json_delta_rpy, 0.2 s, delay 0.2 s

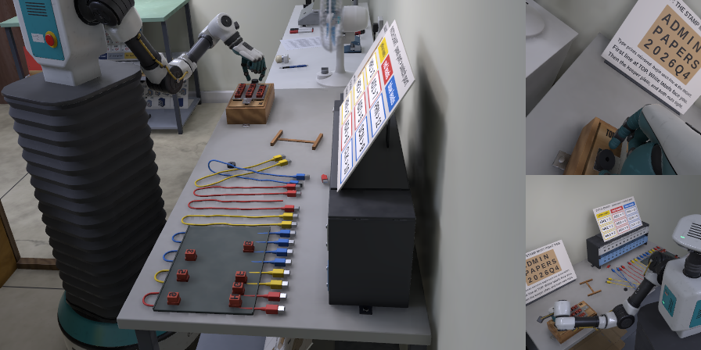R 524 -311 931, 0 0 -100, 27 -96 0, 17, tips 13 25 124, 15 68 125, 7 45 63, -10 43 56, -22 41 51. Base. Camera -1094 -1350 1570, 74 47 -48, 51 -86 -7

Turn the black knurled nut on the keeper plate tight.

{"arm": {"position": {"x": 0.2, "y": -0.2, "z": -0.6}, "rotation": {"roll": -0.1, "pitch": 0.0, "yaw": 21.2}, "grip": 0.19, "thumb": {"thumb_x": 1.1, "thumb_y": 0.0, "thumb_z": 0.0}, "middle": {"middle_x": -0.5, "middle_y": 0.3, "middle_z": 2.9}, "ring": {"ring_x": 0.1, "ring_y": 0.4, "ring_z": 1.8}, "little": {"little_x": -0.3, "little_y": -0.9, "little_z": 1.6}}}
